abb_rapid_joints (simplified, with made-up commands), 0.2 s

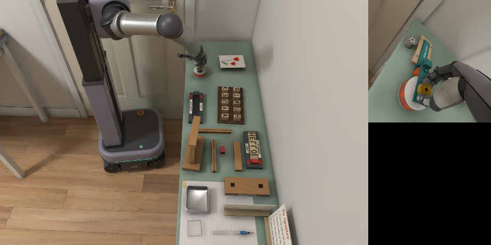R joints 118 37 22 112 -4 -2 -80, 441 -94 52, -1 0 -100, 49 87 0, 19, tips 12 24 104, 20 54 105, 5 56 105, -8 35 48. Torso joints 802. Base. Camera 234 -1249 1075, 7 61 -79, 99 -11 0
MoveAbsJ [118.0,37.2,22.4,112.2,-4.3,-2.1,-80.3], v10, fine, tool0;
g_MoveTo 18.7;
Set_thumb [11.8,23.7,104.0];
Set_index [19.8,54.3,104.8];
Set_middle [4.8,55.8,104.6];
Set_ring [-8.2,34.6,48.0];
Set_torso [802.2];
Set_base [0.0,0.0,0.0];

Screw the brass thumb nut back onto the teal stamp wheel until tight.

MoveAbsJ [119.3,33.7,21.5,121.7,11.2,25.4,-67.9], v200, fine, tool0;
g_MoveTo 4.2;
Set_thumb [13.8,38.4,100.0];
Set_index [18.8,48.1,102.9];
Set_middle [4.6,48.5,101.8];
Set_ring [-8.2,35.4,47.1];
Set_base [-0.1,0.0,0.0];
